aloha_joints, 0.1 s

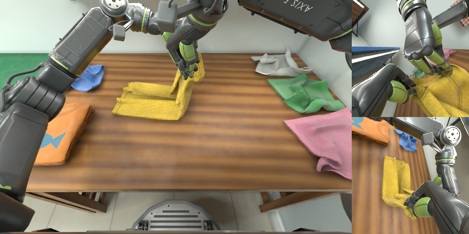R joints 107 26 -76 104 -91 91 -148, 427 -32 164, -2 -26 -96, 70 69 -21, 0, tips 12 45 123, 22 48 125, 2 49 125, -13 47 122, -28 49 109. L joints 80 21 -56 71 122 -65 -52, 532 -43 166, 1 -56 -83, 6 83 -56, 0, tips 14 -37 125, 22 -52 126, 2 -52 126, -13 -47 122, -28 -49 109. Torso joints 217. Base. Head 0 52. Camera 98 0 399, 62 0 -78, 0 -100 0
[1.394, 0.374, -0.974, 1.246, 2.126, -1.131, -0.901, 0.00, 0.014, -0.037, 0.125, 0.022, -0.052, 0.126, 0.002, -0.052, 0.126, -0.013, -0.047, 0.122, -0.028, -0.049, 0.109, 1.871, 0.446, -1.319, 1.823, -1.585, 1.589, -2.589, 0.00, 0.012, 0.045, 0.123, 0.022, 0.048, 0.125, 0.002, 0.049, 0.125, -0.013, 0.047, 0.122, -0.028, 0.049, 0.109, 0.217, 0.000, 0.000, 0.000, -0.001, 0.899]

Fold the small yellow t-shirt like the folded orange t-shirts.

[1.374, 0.407, -0.937, 1.243, 2.151, -1.160, -0.930, 0.00, 0.021, -0.080, 0.101, 0.018, -0.026, 0.113, 0.005, -0.038, 0.118, -0.013, -0.047, 0.122, -0.028, -0.049, 0.109, 1.891, 0.367, -1.333, 1.756, -1.590, 1.607, -2.585, 0.00, 0.020, 0.083, 0.100, 0.018, 0.025, 0.113, 0.005, 0.038, 0.119, -0.013, 0.046, 0.122, -0.028, 0.049, 0.109, 0.217, 0.000, 0.000, 0.000, 0.001, 0.899]
